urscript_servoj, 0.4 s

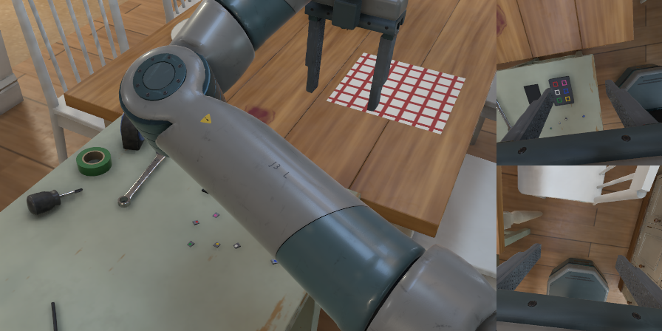R joints 94 -5 -62 58 78 -115 61, 673 80 198, 0 0 -100, 0 -100 0, 128. L joints 110 74 -82 98 99 -115 25, 497 542 214, 0 0 -100, -2 -100 0, 88. Torso joints 539. Camera -208 339 666, 68 35 -64, 47 -88 2
servoj([1.6462, -0.0834, -1.0833, 1.0102, 1.3662, -2.0154, 1.0653]) # right
rq_move(0) # right
servoj([1.9112, 1.2979, -1.4365, 1.7096, 1.7357, -2.0124, 0.4332]) # left
rq_move(80) # left
set_torso([0.539])

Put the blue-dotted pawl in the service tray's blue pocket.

servoj([1.6463, -0.0830, -1.0832, 1.0110, 1.3660, -2.0155, 1.0659]) # right
servoj([1.8556, 1.4846, -1.4227, 1.9414, 1.7572, -1.9614, 0.2377]) # left
rq_move(217) # left
